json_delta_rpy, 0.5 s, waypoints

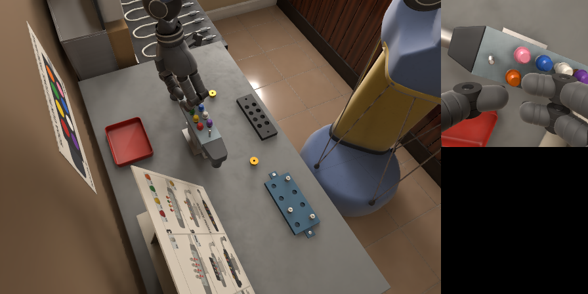R 548 -750 159, 8 16 -98, 43 88 18, 11, tips 0 -17 159, 15 16 160, -15 16 160. Base. Camera 992 -527 769, -49 -12 -86, -34 94 6

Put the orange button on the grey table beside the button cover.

{"arm": {"position": {"x": -0.1, "y": 1.3, "z": -15.6}, "thumb": {"thumb_x": 0.0, "thumb_y": 0.2, "thumb_z": 0.1}, "index": {"index_x": 0.0, "index_y": 0.5, "index_z": 0.2}, "middle": {"middle_x": 0.0, "middle_y": 0.7, "middle_z": 0.2}}, "base": {"forward": -0.1, "left": 0.1, "turn_left": 0.0}}
